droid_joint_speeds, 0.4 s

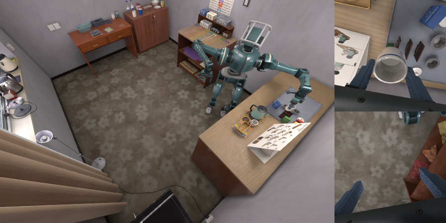R joints -7 111 12 128 109 -81 40, 325 -342 204, 0 0 -100, 0 100 0, 110. L joints 98 74 -84 92 82 -100 69, 461 481 221, 11 15 -98, -80 61 1, 59. Torso joints 367. Base. Camera 1501 -378 1298, -51 -18 -84, -30 95 -3

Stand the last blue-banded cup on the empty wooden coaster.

[0.00, 0.00, 0.00, 0.00, 0.00, 0.00, 0.00, 0.00, 0.11, -0.52, -0.01, -0.01, 0.09, -0.15, 0.51, 0.50, -0.001, 0.000, 0.000, 0.000]
